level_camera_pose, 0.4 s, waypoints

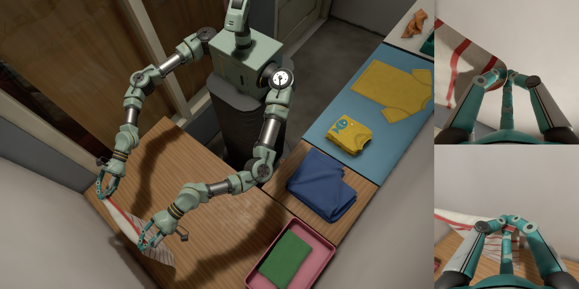R -607 934 294, -37 17 -91, -69 61 39, 0, tips 0 -3 148, 3 5 149, -10 5 147. L -414 935 106, -72 17 -67, 53 -49 -70, 0, tips 0 6 148, 8 -5 149, -7 -2 149. Base. Camera 2204, -14 88 45, 99 16 0
R348734324463517409431561539000t500500500i500500500m500500500 L397734276428517433553451430000t500500500i500500500m500500500 B500500500

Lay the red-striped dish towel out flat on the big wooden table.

R345738320463517409431561539045t500530478i464476464m533481471 L394739274428517433553451430014t500484491i478513485m522511485 B501500500
